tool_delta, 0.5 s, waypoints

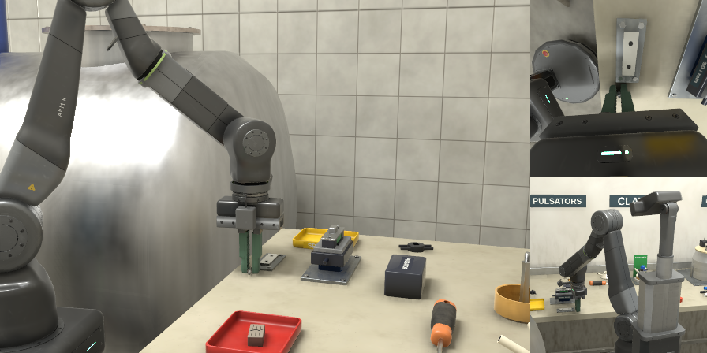R -25 354 1062, 0 100 0, 98 0 -20, 8. Camera 367, 0 18 98, 100 0 0

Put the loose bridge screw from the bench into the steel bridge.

R505532450496547520492
